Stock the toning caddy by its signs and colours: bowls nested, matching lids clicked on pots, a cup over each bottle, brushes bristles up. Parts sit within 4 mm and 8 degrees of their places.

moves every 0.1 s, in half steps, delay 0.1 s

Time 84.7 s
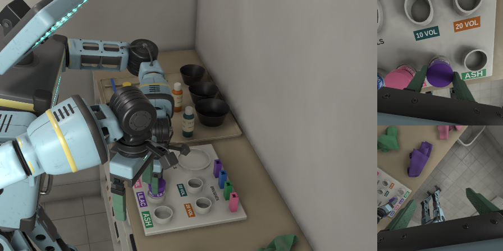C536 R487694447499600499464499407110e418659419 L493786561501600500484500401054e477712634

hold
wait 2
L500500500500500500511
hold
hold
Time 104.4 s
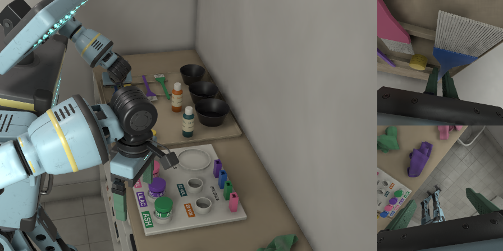C536 R487694447499600499464499407110e418659419 L441792720481573565404501471011e390707698

L548464417477476492500
L553478413475474491500
L554484411476472489500
L553484410476472486500
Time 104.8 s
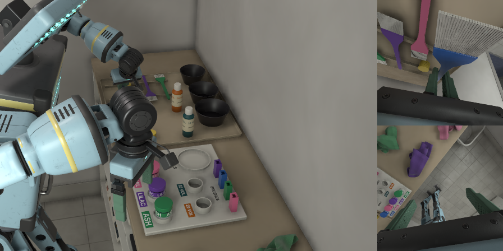C536 R487694447499600499464499407110e418659419 L451784702476584548411500454011e396706698

L553484410476472486500
L555484410477472484500
L556484412478472483500
L556482412478474483500
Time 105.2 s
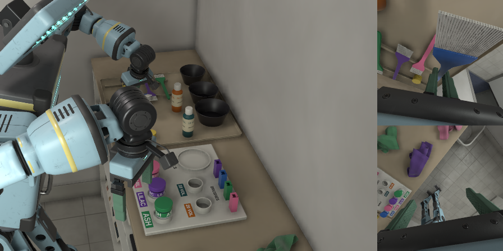C536 R487694447499600499464499407110e418659419 L463781682478593528423501436011e407704697

L556482412479474481500
L559482412482472481500
L559482412483472479500e544490488
L559482412483474479500e538488489
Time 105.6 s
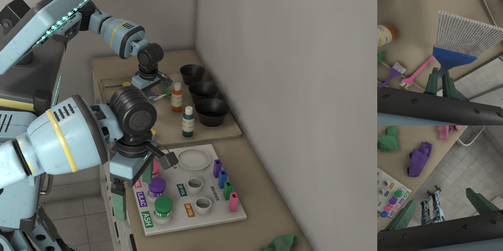C536 R487694447499600499464499407110e418659419 L476777663488599510438500422011e417703695

L559482415484474477500e539492488
L559480415485472476500e542494484
L560480413485472476500
L562478414486474474500
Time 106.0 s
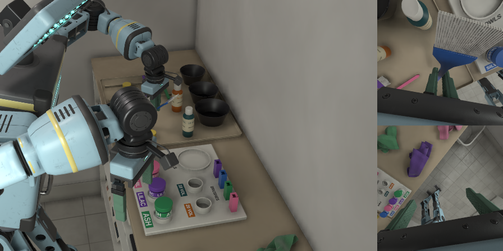C536 R487694447499600499464499407110e419659419 L489773644504600498455500411011e426701692

L561482416489474473500
L560480417491472474500
L560478417491472474500e558494467
L561476418493472474500e563492460
